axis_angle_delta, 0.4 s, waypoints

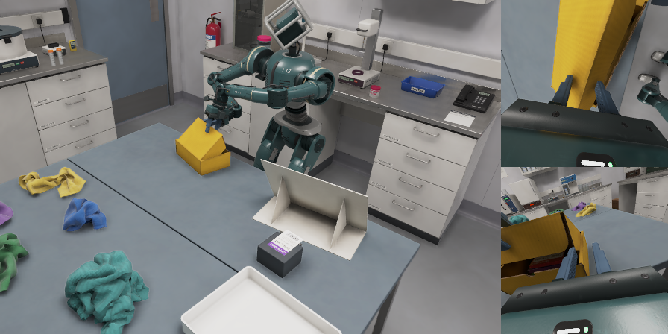R 432 -199 117, 99 -3 -14, -4 -100 -2, 30. L 495 -41 164, 33 -2 -94, -94 1 -33, 43. Base. Camera 1474 1386 1028, -56 -64 -53, -77 64 4

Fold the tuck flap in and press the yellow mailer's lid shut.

right position: 1.2 -5.0 2.1; rotation: -0.59 0.56 0.59 14.2
left position: -1.4 0.1 -3.2; rotation: -0.05 -1.00 0.03 13.4; gripper: 4.2
base: 0.0 0.0 0.0
